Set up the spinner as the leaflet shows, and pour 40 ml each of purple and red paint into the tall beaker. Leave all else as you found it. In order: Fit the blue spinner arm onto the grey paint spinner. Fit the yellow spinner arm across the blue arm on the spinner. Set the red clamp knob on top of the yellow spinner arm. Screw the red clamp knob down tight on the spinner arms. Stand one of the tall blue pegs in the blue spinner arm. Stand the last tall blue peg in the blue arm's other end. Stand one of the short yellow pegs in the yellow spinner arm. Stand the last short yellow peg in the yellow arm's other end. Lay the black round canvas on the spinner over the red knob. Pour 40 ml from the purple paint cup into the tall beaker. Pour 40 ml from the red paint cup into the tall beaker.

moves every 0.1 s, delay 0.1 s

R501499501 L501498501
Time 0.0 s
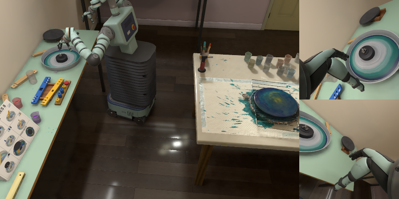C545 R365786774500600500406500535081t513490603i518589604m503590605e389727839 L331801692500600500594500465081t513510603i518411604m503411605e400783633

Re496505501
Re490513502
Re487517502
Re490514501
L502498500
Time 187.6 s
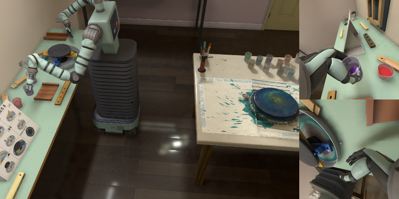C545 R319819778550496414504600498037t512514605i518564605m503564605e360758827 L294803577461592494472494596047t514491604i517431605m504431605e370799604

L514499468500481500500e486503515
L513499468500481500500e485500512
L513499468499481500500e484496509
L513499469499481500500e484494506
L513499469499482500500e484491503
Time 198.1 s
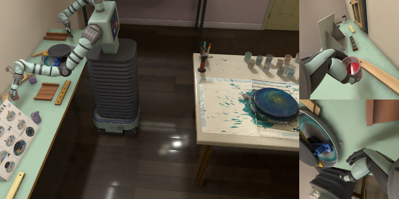C545 R319818778550496414504600498037t512514605i518564605m503564605e360758827 L264812578459591496483496599048t512490604i517430605m503430605e349794617

L500476517500510500500
L500486523500514500500
L500494528500517500500
L500498530500518500500
L500499530500518500500e508507499
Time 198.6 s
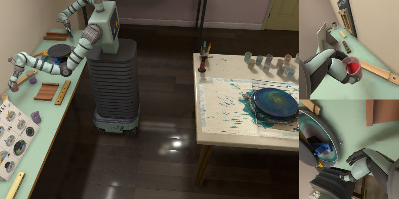C545 R319819778550496414504600498037t512514605i518564605m503564605e360758827 L264803589459591506507497600048t512490604i517430605m503430605e350796619

L500499530500519500500e508505498
L500498530500519500500e506504499
L500498531500519500500
L500498530501518500500
L499498530501518500500
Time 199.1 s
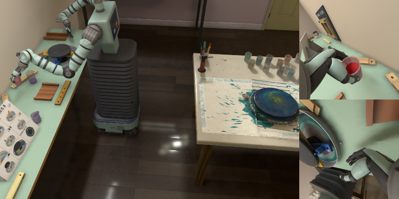C545 R319819778550496414504600498037t512514605i518564605m503564605e360758827 L264803607464591519542497591048t512490604i517430605m503430605e354800619

L499499530500519500500
L499499531500519500500
L500498530501518500500
L500497530501518500500e499498498
L499498531500519500500
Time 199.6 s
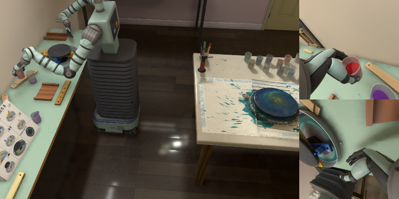C545 R319819778550496414504600498037t512514605i518564605m503564605e360758827 L263803624473591531571497571048t512490604i517430605m503430605e355801619

L499498530500519500500
L499498529501518501500
L500499526503516502500
L501498523505513503500
L502498518507510505500
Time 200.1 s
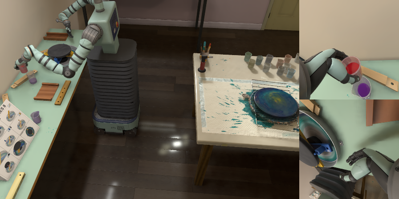C545 R319819778550496414504600498037t512514605i518564605m503564605e360758827 L262804641483590540590497544048t512490604i517430605m503430605e354800620

L502499514509508506500
L503500510512505508500
L504500507515502509500
L505500504516500510500
L505500503516500510500
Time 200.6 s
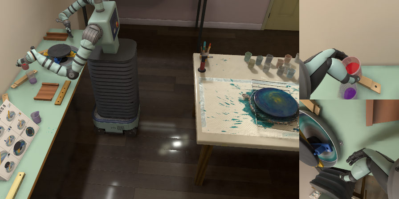C545 R319819778550496414504600498037t512514605i518564605m503564605e360758827 L263804648476577560594502534048t512490604i517430605m503430605e360805621

L505501503515500510500
L504502504515500509500
L503500503510500506500
L502499501504500503500
hold
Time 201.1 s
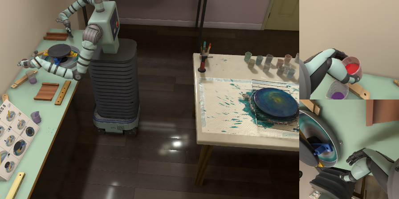C545 R319819778550496414504600498037t512514605i518564605m503564605e360758827 L264804650466556575593508535048t512490604i517430605m503430605e369811625

hold
hold
hold
hold
hold
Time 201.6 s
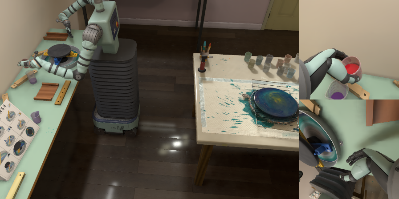C545 R319819778550496414504600498037t512514605i518564605m503564605e360758827 L264804650466556576593508535048t512490604i517430605m503430605e369811625

hold
L501499500501500500500
L502501500504500502500
L503504499507500504500
L502505499509500506500
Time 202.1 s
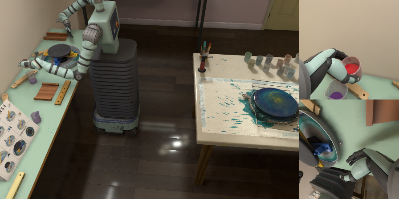C545 R319819778550496414504600498037t512514605i518564605m503564605e360758827 L265805650465552578593509536048t512490604i517430605m503430605e370812625

L502507499510500507500
L502507499511499507500
L502505499511499507500t503478497
L502504499511500507500
L501503499511500507500
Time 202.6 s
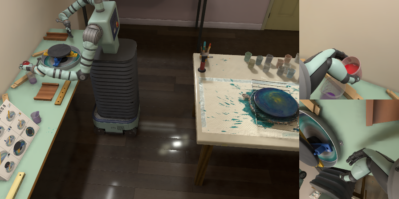C545 R319819778550496414504600498037t512514605i518564605m503564605e360758827 L265808650459531586591513538048t512491604i517430605m503430605e375815629

L501500499511500507500
L502497498511500507500
L503496499513500507500
L503496498514500508500e499502509
L502496498513500508500e498501505
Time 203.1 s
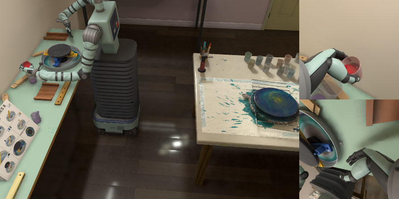C545 R319819778550496414504600498037t512514605i518564605m503564605e360758827 L265807650457505590589516542048t513491605i517430605m503430605e376817634

L502496497511500507500e497500505
L502497498508500506500e497500507
L502498499505500504500
L502498499503500502500
hold
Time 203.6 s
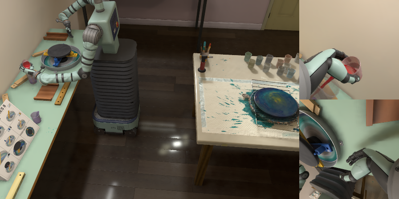C545 R319819778550496414504600498037t512514605i518564605m503564605e360758827 L266806649457487589587519545048t513491605i517430605m503430605e375817637

hold
hold
hold
hold
Lt501478496m501507499
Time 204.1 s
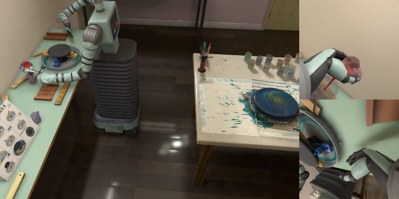C545 R319819778550496414504600498037t512514605i518564605m503564605e360758827 L266806649457486589587519545048t513491605i517430605m503430605e375817638

hold
hold
hold
hold
hold
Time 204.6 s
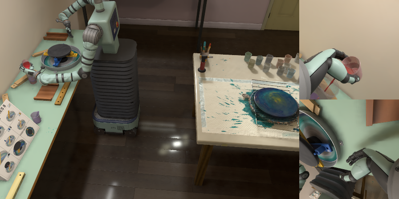C545 R319819778550496414504600498037t512514605i518564605m503564605e360758827 L266806649457486589587519545048t512490604i517430605m504430605e375817638

hold
hold
hold
hold
hold
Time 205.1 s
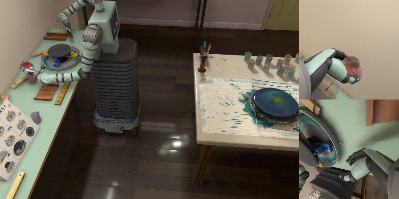C545 R319819778550496414504600498037t512514605i518564605m503564605e360758827 L266806649457486589587519545048t512490604i517430605m504430605e375817638

hold
hold
L501498500499500499500
L500499501495500497500e502498488
L499500501491500494500
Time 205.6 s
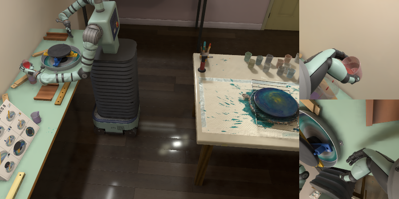C545 R319819778550496414504600498037t512514605i518564605m503564605e360758827 L266806649457488590588519544048t512490604i517430605m504430605e375817637

L499500502487500492500
L499501502485500491500
L500502501485500490500
L500501501485500490500
L501496501484501491500
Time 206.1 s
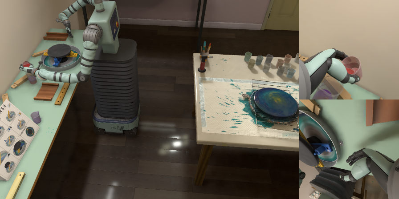C545 R319819778550496414504600498037t512514605i518564605m503564605e360758827 L265808650458518589590514540048t512490604i517430605m504430605e377813622

L501491502484501491500
L500488501485500491500
L500487500486499491500
L501488499489499493500
L501490500493500495500
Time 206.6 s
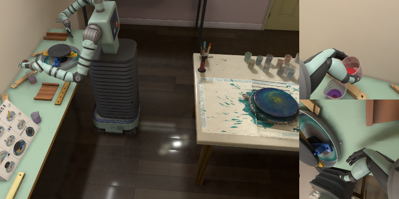C545 R319819778550496414504600498037t512514605i518564605m503564605e360758827 L265805650463549579593510537048t512490604i518430605m504430605e373807612

L501494500496500498500
hold
hold
hold
hold
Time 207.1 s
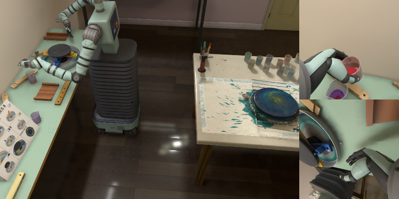C545 R319819778550496414504600498037t512514605i518564605m503564605e360758827 L265804650465554576593509536048t512490604i518430605m504430605e371805611

hold
hold
hold
hold
hold
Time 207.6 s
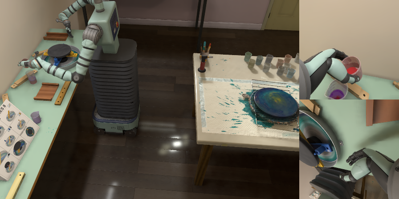C545 R319819778550496414504600498037t512514605i518564605m503564605e360758827 L265804650465554576593509536048t512490604i518430605m504430605e371805611

hold
L501498500497500497500
L500498500493500495500
L500498501489501493500
L500498501486501491500
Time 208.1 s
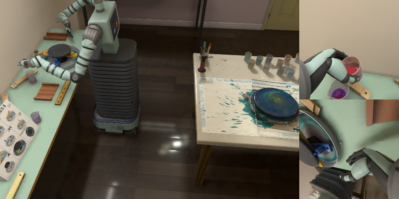C545 R319819778550496414504600498037t512514605i518564605m503564605e360758827 L265804650468561572593507536048t512490604i518430605m504430605e370804610

L500497501485500490500
L500496500484500490500
L500496500484500490500
L500496499485499490500
L501496494487496491500
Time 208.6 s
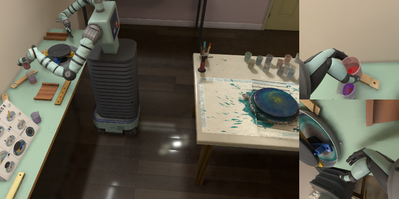C545 R319819778550496414504600498037t512514605i518564605m503564605e360758827 L265804650482584551594499535048t512490604i518430605m504430605e359796607

L501496488490493493500
L501497480494489496500
L502497473497485498500
L503498469499483499500
L502499467500482500500
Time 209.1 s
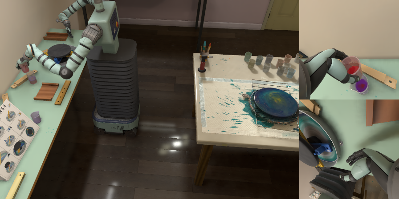C545 R319819778550496414504600498037t512514605i518564605m503564605e360758827 L265804639482592536585495553048t512490604i518430605m504430605e355791606

L502499466500481500500
L501498466500481500500
L501498467500481500500t503478496m500507499
L502499467499481500500
L502499467499482500500
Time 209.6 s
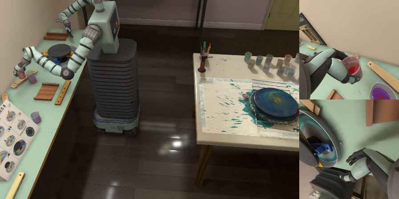C545 R319819778550496414504600498037t512514605i518564605m503564605e360758827 L265804620471591528560495580048t512490604i518430605m504430605e358791604

L501499467500482500500
L501499468500481500500
L502498468499481500500
L502498467499481500500
L501498468500481500500
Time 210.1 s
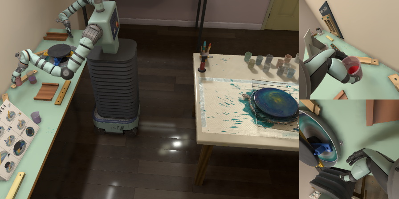C545 R319819778550496414504600498037t512514605i518564605m503564605e360758827 L265804602463592516529495596048t513490604i517430605m503430605e357791604

L501498468500482500500e492493501
L501499468499482500500e491492500
L501500469499482500500t501479496e490492502
L501503471499483500500
L501510477500487501500
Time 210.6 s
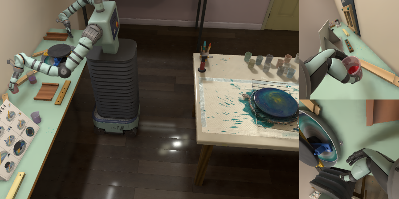C545 R319818778550496414504600498037t512514605i518564605m503564605e360758827 L265804583460592502494495600048t513490604i517430605m503430605e353788605

L501520484500491501500
L501530492499495500500
L501537497499498500500
L501541500
L501540501e502505503
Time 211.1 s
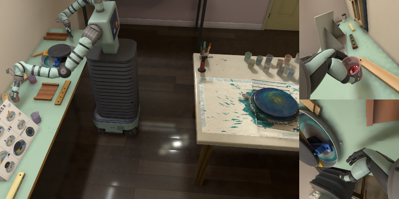C545 R319819778550496414504600498037t512514605i518564605m503564605e360758827 L265821577460592497482496598048t513490604i517430605m503430605e352788606

L502528501
L502515500t500479496
L501509500
L501506500
L501503500
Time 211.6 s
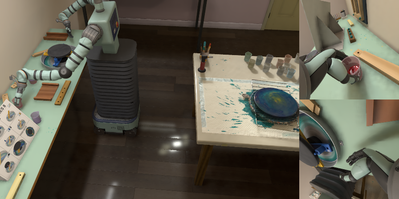C545 R319818778550496414504600498037t512514605i518564605m503564605e360758827 L265833577460592497482496598048t512490604i518430605m503430605e353790607

hold
hold
L501500500
Lt501484498i500510499m500505499
Lt500494500i500504500m500502500
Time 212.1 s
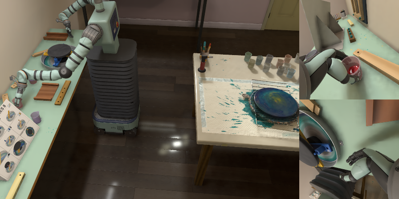C545 R319819778550496414504600498037t512514605i518564605m503564605e360758827 L265834577460591496482496598048t512490604i518430605m504430605e353791608

Lt500501500i500499500m500499500
Lt500501500i500499500m500499500
Lt500501500i500498500m500498500
Lt500502500i500498500m500497500
Lt500507500i500494500m500494500
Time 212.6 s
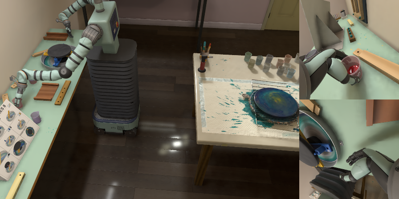C545 R319819778550496414504600498037t512514605i518564605m503564605e360758827 L265834577460592497482496598052t512493604i518428605m504428605e353791608

Lt500510500i500491500m500491500
Lt501507500i500494500m500494500
hold
L502497500t501502500i500498500m500498500
L504491500t500506500i500494500m500494500
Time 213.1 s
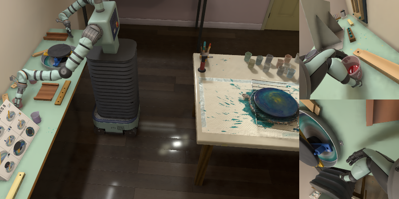C545 R319818778550496414504600498037t512514605i518564605m503564605e360758827 L265834577460592497482496598069t513501604i518420605m503420605e353791608

L506484501
L508479501
L510475500
L509472500
L508470501e501496495
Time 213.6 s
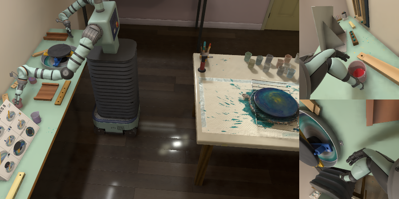C545 R319818778550496414504600498037t512514605i518564605m503564605e360758827 L268824577460591497482496598081t512507604i518414605m503414605e356791605

L505464501
L503461500
L502473500
L501488500
hold
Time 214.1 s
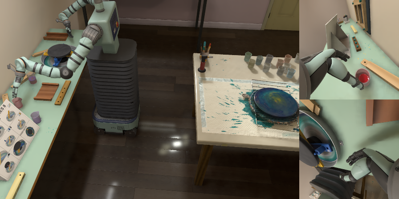C545 R319819778550496414504600498037t512514605i518564605m503564605e360758827 L270808577460591497482496598081t512507604i518414605m503414605e355789604

L501498500
hold
hold
hold
hold
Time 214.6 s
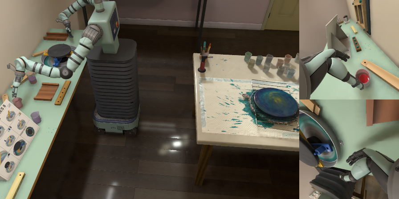C545 R319818778550496414504600498037t512514605i518564605m503564605e360758827 L270808577460592497482496598081t512507604i518414605m503414605e355789604

hold
hold
hold
hold
hold
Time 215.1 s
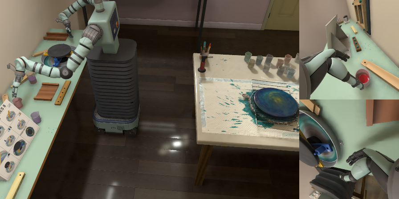C545 R319819778550496414504600498037t512514605i518564605m503564605e360758827 L270808577460592497482496598081t512507604i518414605m503414605e355789604

hold
hold
hold
hold
hold
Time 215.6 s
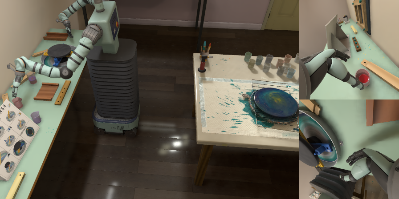C545 R319819778550496414504600498037t512514605i518564605m503564605e360758827 L270808577460592497482496598081t512507604i518414605m503414605e355789604

done
